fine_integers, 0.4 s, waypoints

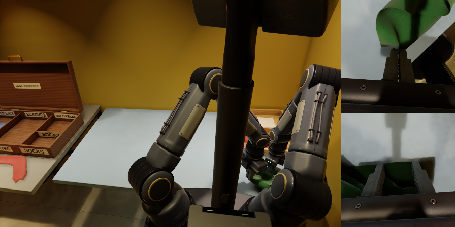R 426 -258 795, 0 0 -100, 83 -55 0, 41. L 327 -142 862, 0 0 -100, -83 -56 0, 1. Base. Camera -342 35 1634, 81 18 -56, 17 -98 -7
42567,-25834,79535,27642,14884,2,4129,32676,-14249,86170,-27718,14780,14,144,0,0,0

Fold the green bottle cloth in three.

42545,-25956,79087,27624,14888,9,4129,32653,-14158,86207,-27714,14785,11,0,0,4,0
